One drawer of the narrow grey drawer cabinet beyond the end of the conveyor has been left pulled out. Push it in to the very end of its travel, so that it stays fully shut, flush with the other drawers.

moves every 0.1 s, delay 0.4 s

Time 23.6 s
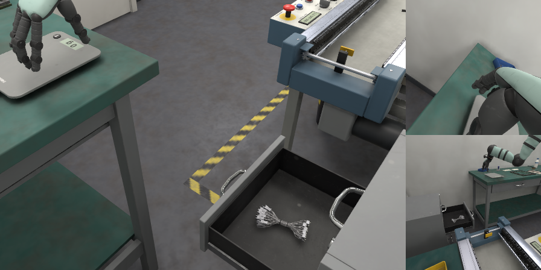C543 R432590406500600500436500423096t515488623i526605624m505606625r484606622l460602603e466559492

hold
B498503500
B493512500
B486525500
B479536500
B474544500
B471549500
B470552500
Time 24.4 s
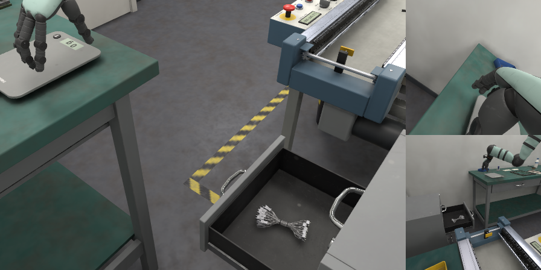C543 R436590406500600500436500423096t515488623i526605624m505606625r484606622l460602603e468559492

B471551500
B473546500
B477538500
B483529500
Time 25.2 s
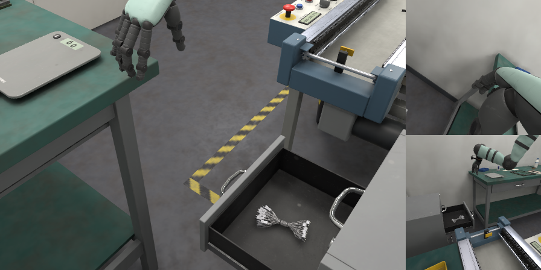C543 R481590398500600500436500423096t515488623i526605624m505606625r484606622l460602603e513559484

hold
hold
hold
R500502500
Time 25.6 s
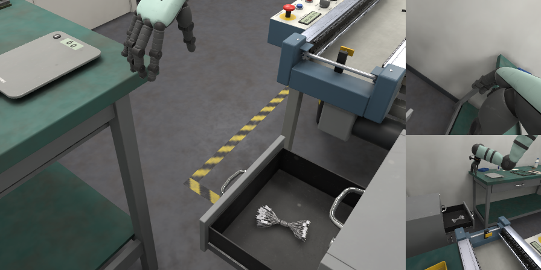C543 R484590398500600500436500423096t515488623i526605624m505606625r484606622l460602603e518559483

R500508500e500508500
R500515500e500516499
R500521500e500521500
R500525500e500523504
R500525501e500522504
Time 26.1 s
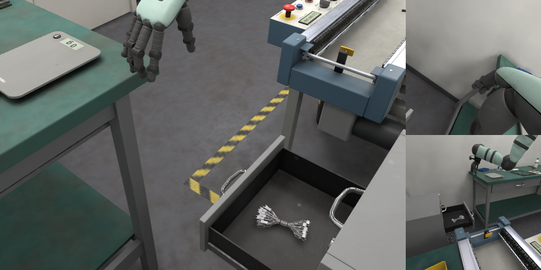C543 R485591398500600500436500423096t515488623i526605624m505606625r484606622l460602603e518559484

R500521500e500521501
R500520499e500521500
R500522500e500521501
R500521500e500520500
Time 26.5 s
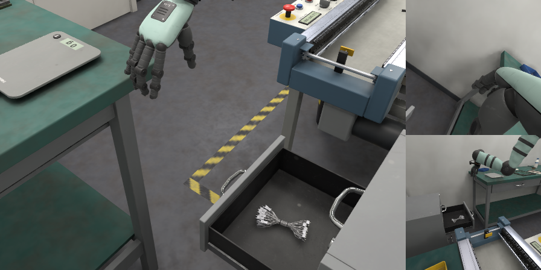C543 R485601398500600500436500423096t515488623i526605624m505606625r484606622l460602603e518568484

R500519500e500520499
R500519500e500520499
R500519500e500520499
R500515500e500518496
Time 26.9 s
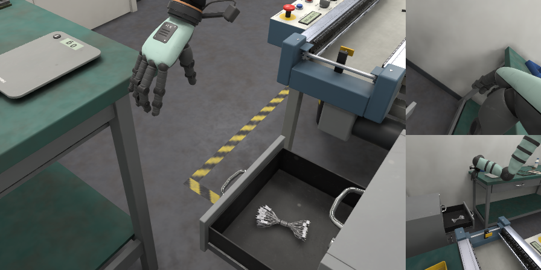C543 R485611398500600500436500423096t515488623i526605624m505606625r484606622l460602603e518577485

R500509500e500512495
R500503499
hold
hold
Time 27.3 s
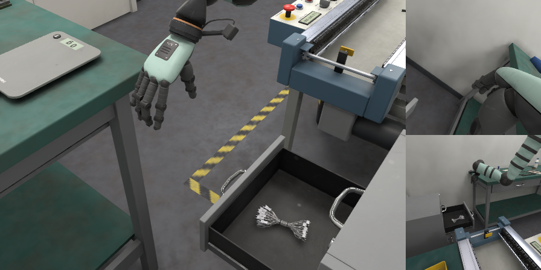C543 R485619398500600500436500423096t515488623i526605624m505606625r484606622l460602603e518586485

hold
R506508507499499499500
R513517514498498499500
R519525521498497498500
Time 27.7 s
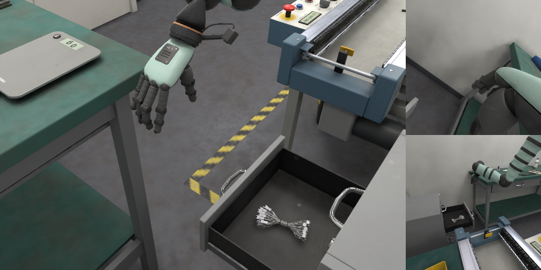C543 R485620397500600500436500423096t515488623i526605624m505606625r484606622l460602603e518589483

R522528523497496497500
R523531526497496497500
R526533529497495496500
R528534529496494495500
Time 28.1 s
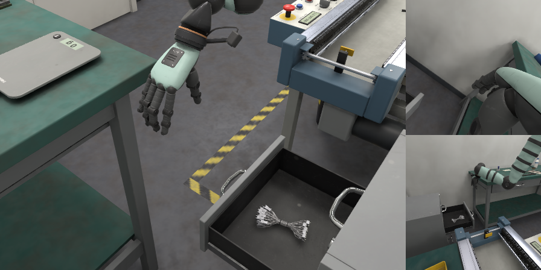C543 R488625401501600498438499422096t515488623i526605624m505606625r484606622l460602603e519592489

R527535531495494493500
R528535531495494491500
R528535530495493490500
R528535529494492489500
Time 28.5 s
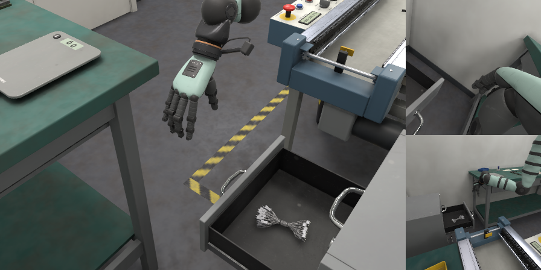C543 R499639412506600495444499417096t515488623i526605624m505606625r484606622l460602603e518598513

R528536529494492488500
R529536528495492486500
R530535526494492486500
R530532523494493486500
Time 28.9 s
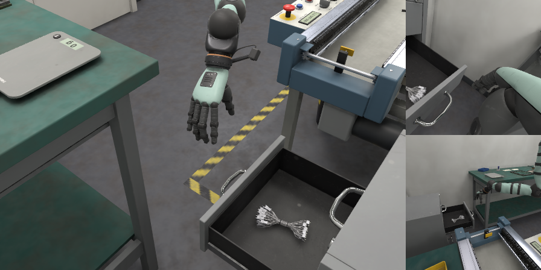C543 R512654425519598489452500412096t515488623i526605624m505606625r484606622l460602603e517598536

R529530519495494487500
R527525510496495489500
R525519503497496491500
R523511494
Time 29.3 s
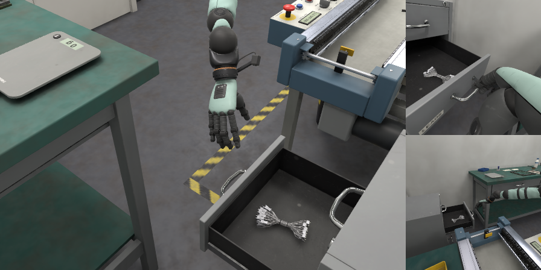C543 R526670437539591485463500407096t515488623i526605624m505606625r484606622l460602603e521595547

R521504487
R524500480
R530499475
R537499470
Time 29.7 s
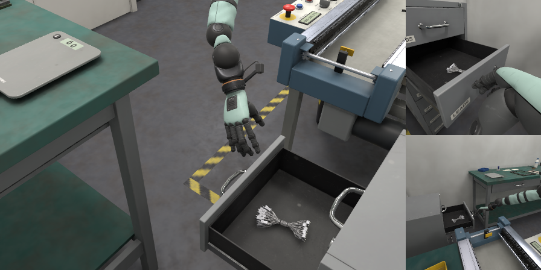C543 R538679441553583484470500405096t515488623i526605624m505606625r484606622l460602603e522596546

R540499468i500502499
R541499467
R540499467i500502499
R540499467
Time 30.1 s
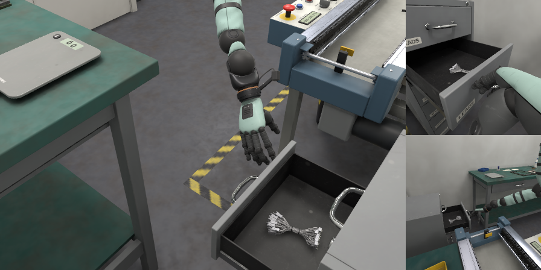C543 R549680432553583483469501405096t515488623i526604625m505606625r484606622l460602603e516597540

R540499467i500502499
R541499467
R540499468
R535499471i500502499
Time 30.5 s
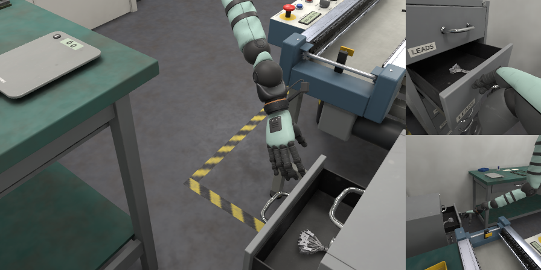C543 R566680419553583483469500405096t515488623i526605624m505606625r484606622l460602603e518598523

R529499476
R522499481i500501500
R517499486i500498501
R512499490i500496501
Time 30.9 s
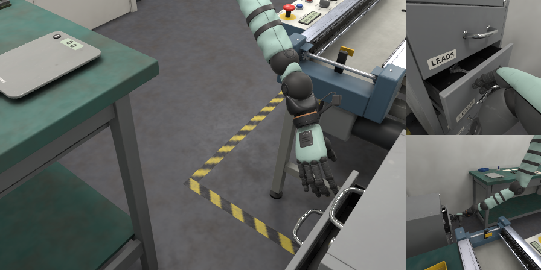C543 R582680405553583483469500405096t515488623i526606624m505606625r484606622l460602603e528596505

R508499493i500498501
Ri500501500
R503500499
Ri500504499
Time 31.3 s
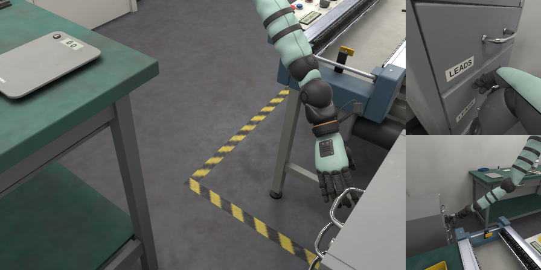C543 R591679398553583483470500405096t515488623i526604624m505606625r484606622l460602603e537591493

Ri500504499
R501499499i500505498
R492498505
R481497513
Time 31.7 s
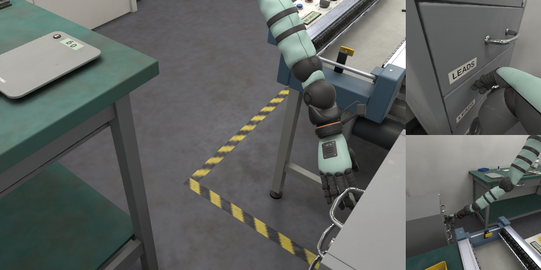C543 R592680397553583483469500405096t515488623i526602625m505606625r484606622l460602603e539589490

R468496525i500501500
R463492530i500499501
R466489527
R473489521
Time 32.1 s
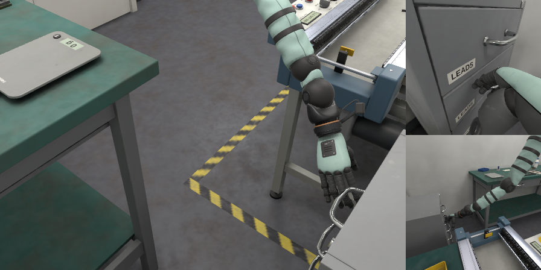C543 R590679398553583483470500405096t515488623i526606624m505606625r484606622l460602603e537591492

R485493511
hold
hold
hold
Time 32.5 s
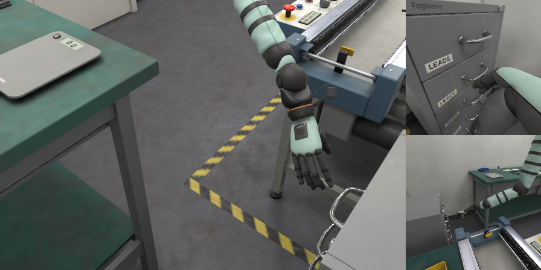C543 R576675411553583484470500405096t515488623i526606624m505606625r484606622l460602603e524597511

hold
hold
hold
hold
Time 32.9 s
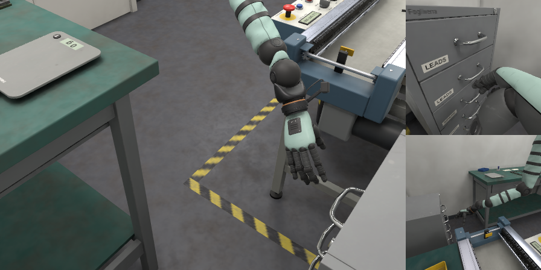C543 R573674412553583484470500405096t515488623i526606624m505606625r484606622l460602603e521598516

hold
hold
hold
hold
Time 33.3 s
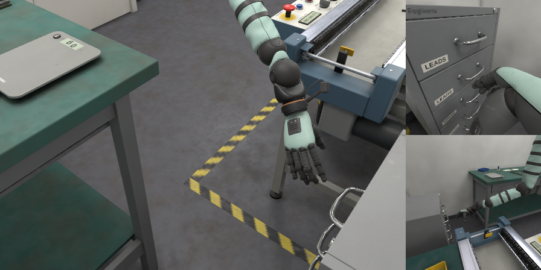C543 R573674412553583484470500405096t515488623i526606624m505606625r484606622l460602603e521598516

hold
hold
hold
hold
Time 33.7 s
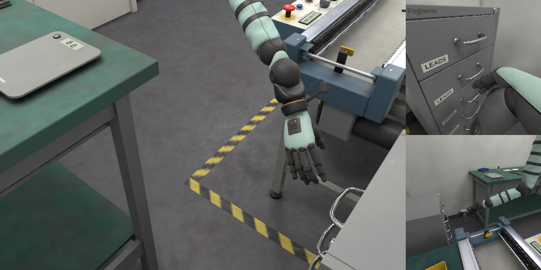C543 R573674412553583484470500405096t515488623i526606624m505606625r484606622l460602603e521598516

done
